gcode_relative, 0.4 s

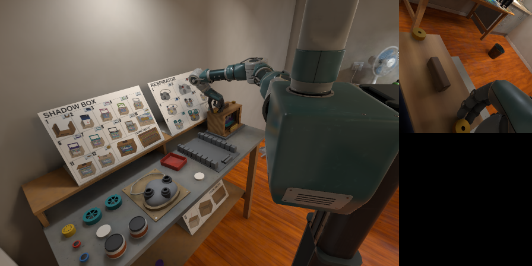R 334 -631 1008, 2 0 -100, -99 -14 -2, 24, tips 15 27 124, 24 66 125, 7 65 125, -10 42 57, -22 40 51. Base. Camera 168 385 1447, 22 -84 -50, -97 -23 -4

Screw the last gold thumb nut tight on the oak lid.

G91 G1 X-0.4 Y0.1 Z-0.9 A-0.5 B0.6 C47.8 S22.2
M100 (index) -0.1 -1.4 0.0
